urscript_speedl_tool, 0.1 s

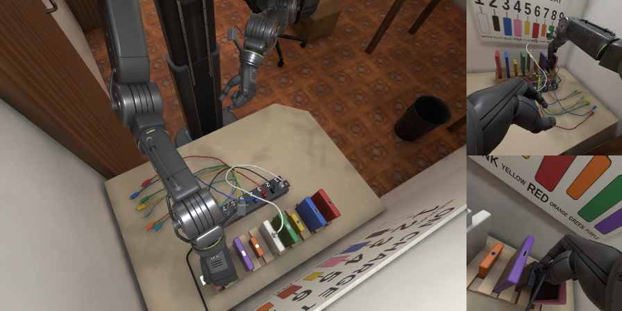R -6 613 17, 6 100 6, 30 4 -95, 0, tips 4 31 104, 15 42 105, 6 38 53, -8 36 47, -18 35 43. L -17 555 422, -71 66 -25, -42 -10 90, 11, tips 13 -23 105, 13 -56 105, 6 -36 62, -9 -34 56, -18 -33 50. Base. Camera 759, 1 90 43, 100 -1 0

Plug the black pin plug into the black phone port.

speedl(in_tool([0.002, 0.000, -0.016, 0.00, 0.00, 0.00]), a=5) # right
rq_move(255) # right
set_thumb([0.000, 0.000, 0.000]) # right
set_index([0.000, 0.000, 0.000]) # right
set_middle([0.000, 0.000, 0.000]) # right
set_ring([0.000, 0.000, 0.000]) # right
set_little([0.000, 0.000, 0.000]) # right
speedl(in_tool([0.000, 0.000, 0.000, 0.00, 0.00, 0.00]), a=5) # left
rq_move(221) # left
set_thumb([0.000, 0.000, 0.000]) # left
set_index([0.000, 0.000, 0.000]) # left
set_middle([0.000, 0.000, 0.000]) # left
set_ring([0.000, 0.000, 0.000]) # left
set_little([0.000, 0.000, 0.000]) # left
set_base([0.000, 0.000, 0.00])
